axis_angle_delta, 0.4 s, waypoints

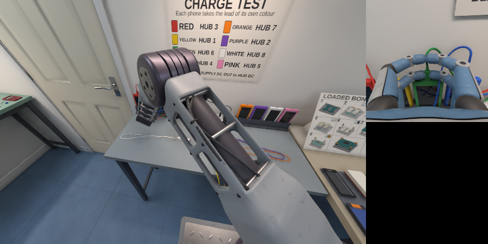R 963 449 1031, 100 -2 3, -2 -100 -1, 0, tips 18 -9 131, 18 5 131, -18 11 129, -18 -11 129. Base. Head 9 42. Camera 281 202 1415, 73 11 -67, 15 -99 0

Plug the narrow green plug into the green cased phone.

position: -0.3 0.0 0.0; rotation: -0.81 0.42 -0.41 0.3; gripper: 3.1; thumb: 0.0 -2.1 0.0; index: 0.0 2.5 0.0; middle: 0.0 1.9 0.2; ring: 0.0 -1.9 0.1
base: 0.0 0.0 0.0
head: -0.1 0.0
